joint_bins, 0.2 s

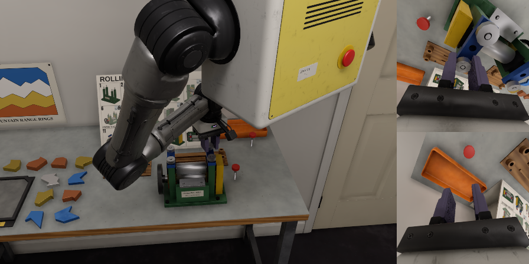R joints 27 57 -61 114 51 -78 36, 369 -299 188, 0 0 -100, -29 96 0, 31. L joints 23 16 -76 114 27 -103 70, 255 -10 180, 0 0 -100, 20 98 0, 23. Torso joints 703. Base. Camera -422 521 830, 66 -48 -57, -59 -81 -1

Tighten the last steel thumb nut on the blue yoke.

128 128 128 128 128 128 128 84 148 132 108 128 144 141 61 1 128 128 128 128
